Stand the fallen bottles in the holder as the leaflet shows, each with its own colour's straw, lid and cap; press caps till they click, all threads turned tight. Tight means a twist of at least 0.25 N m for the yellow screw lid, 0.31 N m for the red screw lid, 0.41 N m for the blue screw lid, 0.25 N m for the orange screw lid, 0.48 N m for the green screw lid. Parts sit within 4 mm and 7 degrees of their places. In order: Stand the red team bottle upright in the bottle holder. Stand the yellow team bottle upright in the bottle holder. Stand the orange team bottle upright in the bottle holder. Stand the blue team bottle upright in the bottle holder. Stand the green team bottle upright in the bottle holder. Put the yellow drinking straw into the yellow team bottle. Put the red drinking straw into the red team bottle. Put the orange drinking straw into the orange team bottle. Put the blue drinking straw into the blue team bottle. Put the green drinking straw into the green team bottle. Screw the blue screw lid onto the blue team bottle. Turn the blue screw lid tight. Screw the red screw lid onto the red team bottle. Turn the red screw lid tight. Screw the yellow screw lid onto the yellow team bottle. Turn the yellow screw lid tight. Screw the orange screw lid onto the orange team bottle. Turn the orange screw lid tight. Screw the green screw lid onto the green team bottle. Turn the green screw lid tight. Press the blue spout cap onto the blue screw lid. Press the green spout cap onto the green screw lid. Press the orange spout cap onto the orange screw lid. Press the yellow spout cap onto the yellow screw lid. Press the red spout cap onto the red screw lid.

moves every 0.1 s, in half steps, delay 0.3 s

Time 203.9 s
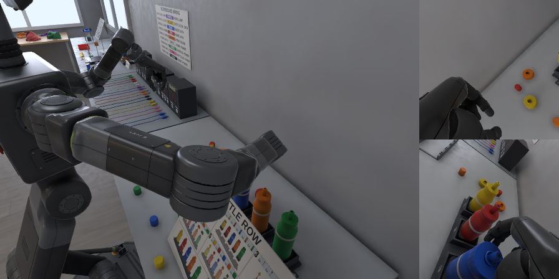C534 R529640400500600501472499596063t513507624i525585626m506585625r490542558l478541552e498565318 L447596493500600500405500468008t515470625i515437626m506457575r490460566l478461559e366597508

R484422557493472487500m500503500r500500502l501499503
R473436591490458482500r500500502
R468448617485450478500r500500502
R465460631484442476500
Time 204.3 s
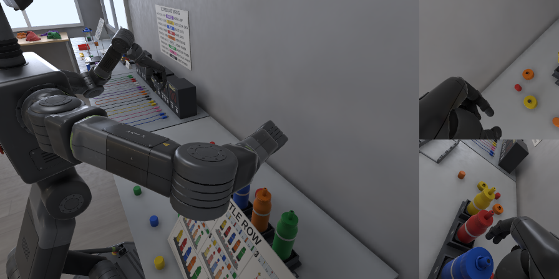C534 R529632401502600499469501595078t514501624i524593626m506594626r490541562l478539558e498563318 L447595493500600500405500468008t515470625i515437626m506457575r490460566l478461559e366597508

R464466635484438476500r500499501e528472652
R465472634485436478500r500499501
R465472634487432479500
R485474622486428480500
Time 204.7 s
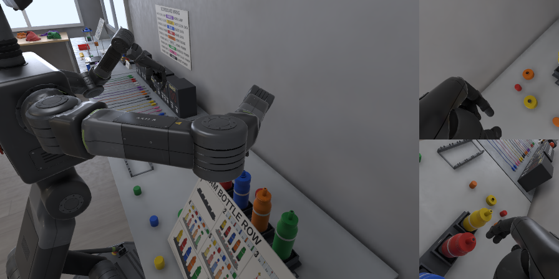C534 R524622422517598493441515579080t515499624i524594626m506594626r490541565l479539559e505560337 L447596493500600500405500468008t515470625i515437626m506457575r490460566l478461559e366597508

R519478602486426483500
R552490553486426486500
R578502489487424490500
R589510436486424492500
